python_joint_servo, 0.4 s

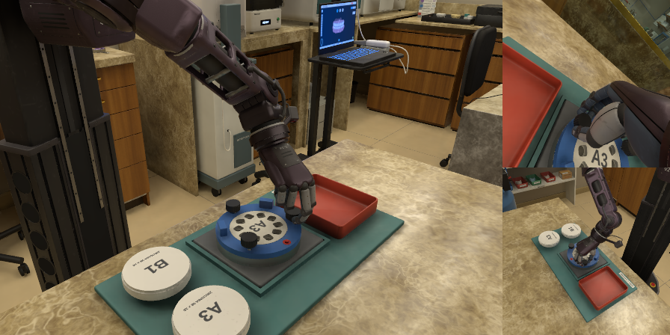R joints 89 25 -129 91 47 -64 122, 549 -138 64, -1 1 -100, 85 -53 -2, 16, tips 14 25 104, 21 53 105, 4 54 104, -8 34 49, -18 33 44. Torso joints 787. Base. Camera 699 -678 427, -34 82 -45, 92 39 0
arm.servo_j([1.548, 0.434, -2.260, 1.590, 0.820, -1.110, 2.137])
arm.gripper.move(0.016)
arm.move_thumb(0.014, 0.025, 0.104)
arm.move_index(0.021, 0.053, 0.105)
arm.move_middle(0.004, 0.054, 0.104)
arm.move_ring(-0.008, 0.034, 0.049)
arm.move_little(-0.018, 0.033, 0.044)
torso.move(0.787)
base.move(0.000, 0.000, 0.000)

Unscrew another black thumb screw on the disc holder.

arm.servo_j([1.527, 0.659, -2.219, 1.609, 0.678, -0.537, 1.326])
arm.gripper.move(0.001)
arm.move_thumb(0.014, 0.047, 0.095)
arm.move_index(0.018, 0.041, 0.100)
arm.move_middle(0.005, 0.045, 0.100)
arm.move_ring(-0.008, 0.035, 0.048)
arm.move_little(-0.018, 0.034, 0.043)
torso.move(0.786)
